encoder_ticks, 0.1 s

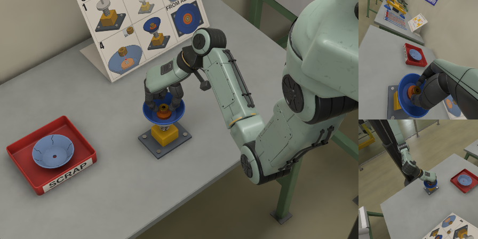R joints 32 12 97 34 -93 -63, 556 -154 150, 0 -1 -100, 79 61 0, 14, tips 20 32 149, 21 78 150, 8 52 89, -13 48 79. Torso joints 828. Base. Camera -127 683 1442, 37 -50 -78, -81 -59 -1
2411,2188,3149,2437,988,1334,14,20,32,149,21,78,150,8,52,89,-13,48,79,828,0,0,2048

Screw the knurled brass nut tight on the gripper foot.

2413,2255,3053,2478,886,1156,10,20,32,149,22,72,150,8,53,89,-13,48,79,828,0,0,2048
